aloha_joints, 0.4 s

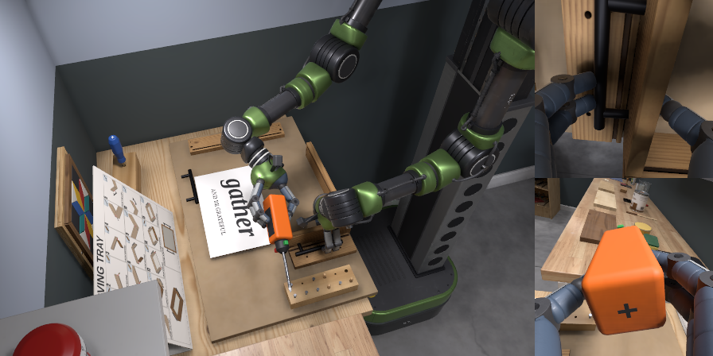R joints -25 33 53 68 -95 -15, 572 241 1104, 15 97 -20, 94 -7 34, 33, tips 0 -24 143, 12 27 146, -12 26 146. L joints 8 -6 98 39 -96 86, 424 201 900, 1 1 -100, 3 -100 -1, 45, tips 0 29 144, 12 -32 146, -12 -33 146. Torso joints 784. Base. Camera 734 798 1951, -16 -62 -77, -96 28 -3
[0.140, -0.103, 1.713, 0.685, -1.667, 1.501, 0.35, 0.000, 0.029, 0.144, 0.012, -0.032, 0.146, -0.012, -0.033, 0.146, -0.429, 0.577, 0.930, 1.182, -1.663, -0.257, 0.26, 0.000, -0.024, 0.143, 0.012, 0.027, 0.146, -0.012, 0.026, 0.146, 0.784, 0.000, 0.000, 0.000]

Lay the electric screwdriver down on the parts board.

[0.145, -0.102, 1.693, 0.696, -1.663, 1.487, 0.24, 0.000, 0.002, 0.134, 0.012, -0.006, 0.139, -0.012, -0.007, 0.140, -0.545, 0.492, 1.010, 1.372, -1.400, 0.019, 0.14, 0.000, 0.009, 0.127, 0.012, -0.009, 0.129, -0.012, 0.000, 0.137, 0.784, 0.000, 0.000, 0.000]
